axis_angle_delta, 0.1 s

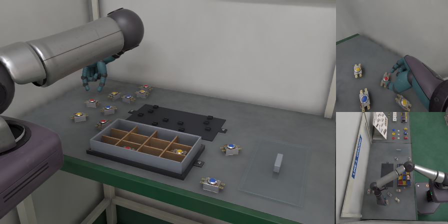R 604 141 66, -34 -3 -94, -10 99 0, 17, tips 15 25 124, 15 69 125, 7 43 74, -10 40 66, -21 39 60. Camera -325 -510 501, 84 33 -43, 37 -93 0

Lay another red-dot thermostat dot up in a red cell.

position: -1.2 0.2 -2.1; rotation: -0.03 0.06 1.00 1.0; gripper: 1.7; thumb: 0.0 0.0 0.0; index: 0.0 0.0 0.0; middle: 0.0 0.0 -0.1; ring: 0.0 0.0 0.0; little: 0.0 0.0 0.0
